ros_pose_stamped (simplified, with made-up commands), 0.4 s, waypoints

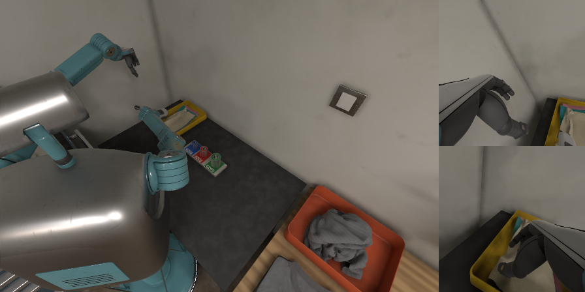R 704 -114 44, 35 22 -91, 60 -80 4, 26, tips 16 18 124, 15 73 125, 6 43 73. L 689 -69 392, 16 -23 -96, -99 -5 -15, 67, tips 15 -6 124, 22 -88 125, 4 -88 125. Base. Camera -279 -326 903, 64 -10 -76, -15 -99 1
right_pose: {position: {x: 0.7041, y: -0.1141, z: 0.0437}, orientation: {x: -0.926, y: -0.313, z: -0.204, w: 0.048}}
right_gripper: {position: 0.0257}
right_thumb: {thumb_x: 0.0156, thumb_y: 0.0175, thumb_z: 0.1241}
right_index: {index_x: 0.0154, index_y: 0.0731, index_z: 0.1248}
right_middle: {middle_x: 0.0062, middle_y: 0.0433, middle_z: 0.0732}
left_pose: {position: {x: 0.6893, y: -0.0686, z: 0.3925}, orientation: {x: 0.712, y: -0.687, z: 0.141, w: 0.027}}
left_gripper: {position: 0.0671}
left_thumb: {thumb_x: 0.0147, thumb_y: -0.0056, thumb_z: 0.1240}
left_index: {index_x: 0.0215, index_y: -0.0877, index_z: 0.1251}
left_middle: {middle_x: 0.0041, middle_y: -0.0877, middle_z: 0.1253}
base: {forward: 0.0000, left: 0.0000, turn_left: 0.000}

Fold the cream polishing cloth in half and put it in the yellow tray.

right_pose: {position: {x: 0.7044, y: -0.1142, z: 0.0209}, orientation: {x: -0.926, y: -0.314, z: -0.204, w: 0.048}}
right_gripper: {position: 0.0294}
right_thumb: {thumb_x: 0.0155, thumb_y: 0.0159, thumb_z: 0.1246}
right_index: {index_x: 0.0153, index_y: 0.0776, index_z: 0.1253}
right_middle: {middle_x: 0.0062, middle_y: 0.0433, middle_z: 0.0747}
left_pose: {position: {x: 0.6895, y: -0.0686, z: 0.3926}, orientation: {x: 0.712, y: -0.687, z: 0.141, w: 0.027}}
left_thumb: {thumb_x: 0.0148, thumb_y: -0.0057, thumb_z: 0.1241}
left_index: {index_x: 0.0216, index_y: -0.0875, index_z: 0.1251}
left_middle: {middle_x: 0.0041, middle_y: -0.0875, middle_z: 0.1252}
base: {forward: -0.0001, left: -0.0001, turn_left: 0.000}
